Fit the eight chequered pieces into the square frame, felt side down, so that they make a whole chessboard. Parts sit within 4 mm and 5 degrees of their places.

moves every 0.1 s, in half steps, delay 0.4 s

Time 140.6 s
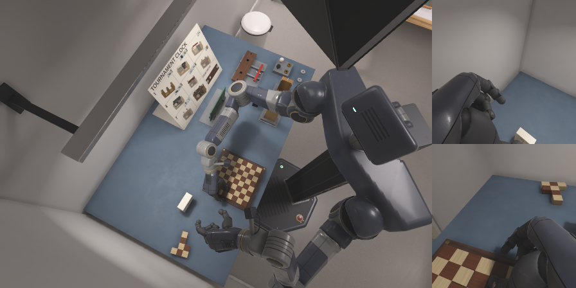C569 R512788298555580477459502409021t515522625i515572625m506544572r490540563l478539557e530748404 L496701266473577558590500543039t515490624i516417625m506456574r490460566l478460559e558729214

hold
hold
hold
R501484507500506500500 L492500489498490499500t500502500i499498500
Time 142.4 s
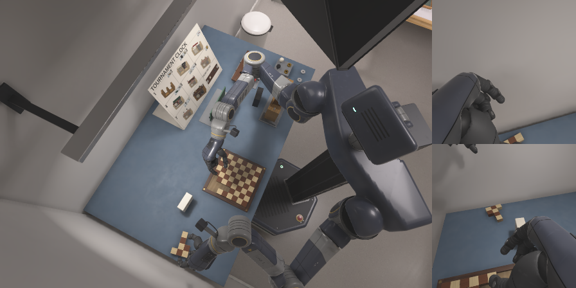C569 R506750319535577447416500445020t515523624i515571626m506543574r490540566l479539560e545728429 L475735242448583521537500593042t515492624i515414625m506456574r490460566l478460559e561739216

L497606494500494500500e531550514
L497604496500494500500e530546516
L499602497e527542517
L502592496500498500500e525536516
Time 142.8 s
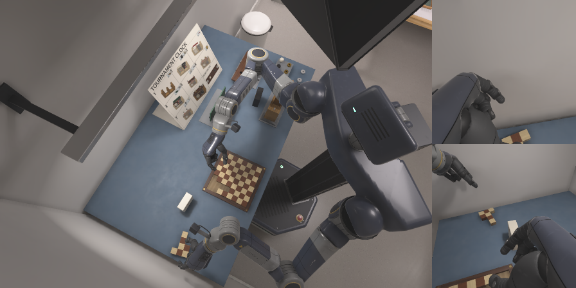C569 R505748320533576445414500448020t515523624i515571626m506543574r490540566l479539560e547727430 L472755239448584516530500596042t515492624i515414625m506456574r490460566l478460559e565748218

L501576498e520528513
L503556499e513518509
L503538499
L503520499
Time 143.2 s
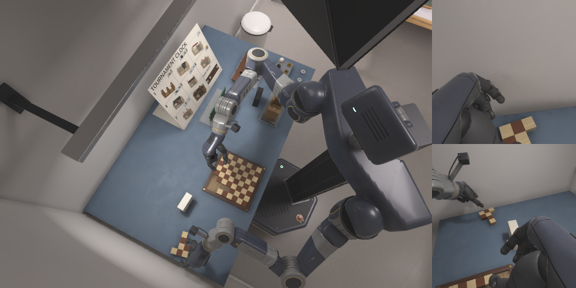C569 R505748320534576445415500448020t515523624i515571626m506543574r490540566l479539560e547727430 L471781238447584515526500596042t515492624i515414625m506456574r490460566l478460559e573760222

L503510499
L503504499
hold
hold
